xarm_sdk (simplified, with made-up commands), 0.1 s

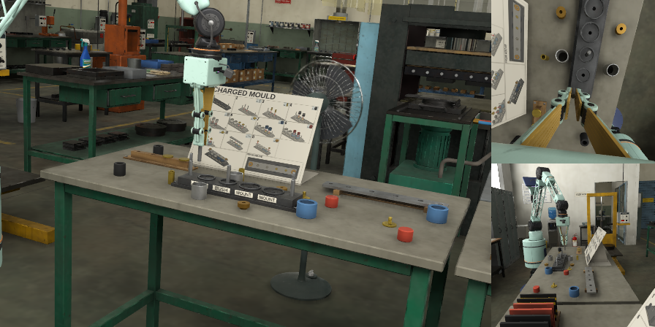R 450 -550 143, 1 2 -100, -100 0 -1, 10. Base. Camera -1049 -1403 481, 88 41 -23, 44 -90 8
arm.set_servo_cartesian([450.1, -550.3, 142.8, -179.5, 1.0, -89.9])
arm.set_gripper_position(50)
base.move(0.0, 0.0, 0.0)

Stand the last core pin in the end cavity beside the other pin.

arm.set_servo_cartesian([427.3, -583.6, 130.8, -180.1, 0.0, -89.9])
arm.set_gripper_position(0)
